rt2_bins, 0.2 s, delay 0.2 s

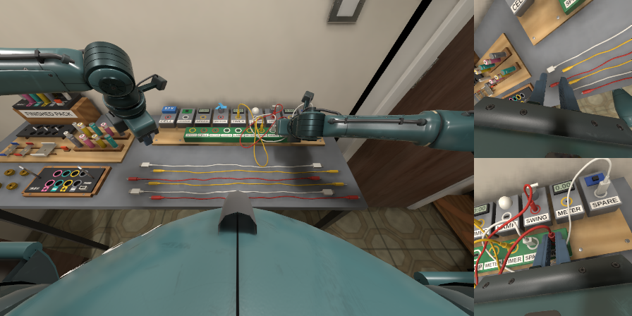R 563 -176 61, 73 0 -68, -1 -100 0, 10. L 428 251 150, 24 23 -94, -67 -66 -34, 23. Base. Head 0 52. Camera 103 0 470, 62 0 -79, 0 -100 0

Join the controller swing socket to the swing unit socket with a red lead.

0 128 128 131 128 128 130 197 128 128 128 128 128 128 202 128 128 128 128 128
